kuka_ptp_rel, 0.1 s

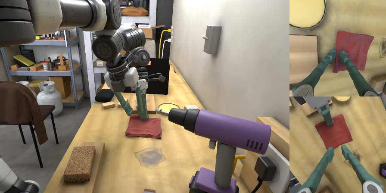R joints 123 5 -93 82 -73 -8 96, 640 40 1004, 28 21 -94, 92 -35 19, 24. L joints 126 25 -118 80 -49 15 -35, 680 164 911, 11 -28 -95, -10 -96 27, 13. Torso joints 448. Camera 662 -543 1309, 2 92 -39, 100 -2 2

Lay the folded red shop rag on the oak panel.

R: PTP_REL {A1 -0.01, A2 -0.04, A3 -0.02, A4 -0.11, A5 0.02, A6 0.03, A7 -0.07}
L: PTP_REL {A1 -0.06, A2 -0.11, A3 0.01, A4 -0.03, A5 0.00, A6 0.03, A7 -0.01}
L: GRIP(0.0)
